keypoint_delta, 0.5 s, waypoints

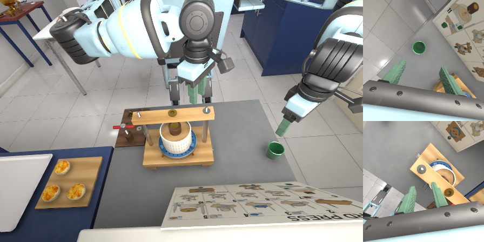R 22 333 367, 0 100 -1, -57 -1 -82, 36. L 291 407 300, 0 100 0, -81 0 -58, 78. Base. Camera 1340, -6 77 63, 100 8 0

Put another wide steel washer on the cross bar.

R355596599519499480481501526 L500500500499500500499500500 B500500500
